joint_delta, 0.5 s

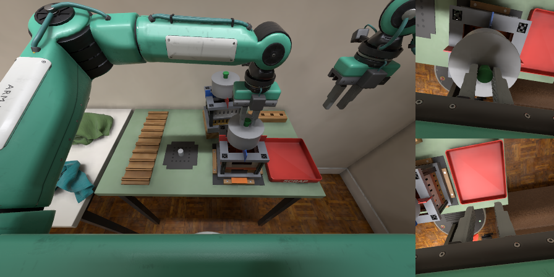R joints 111 68 -89 114 -74 106 -132, 483 -365 305, 0 0 -100, 0 -100 0, 30. L joints 108 2 -92 94 107 -88 90, 473 -124 250, 0 0 -100, -2 -100 0, 22. Torso joints 569. Base. Head 0 50. Camera 132 -2 575, 64 0 -77, 0 -100 0

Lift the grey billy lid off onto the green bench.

R499495501503501498509500 L521503510491523487491478 B500500500
